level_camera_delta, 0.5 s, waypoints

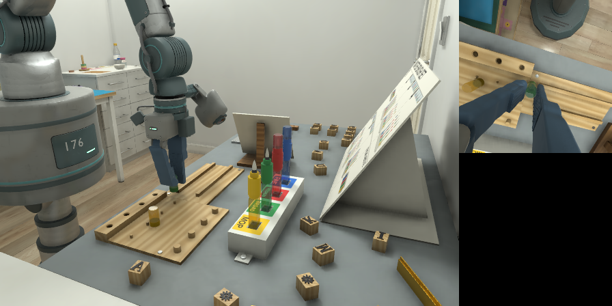R -119 291 654, 0 100 -1, 43 0 90, 17. Base. Camera 336, -1 34 94, 100 2 0

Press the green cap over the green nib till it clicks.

R546391471501500500491 B500500500
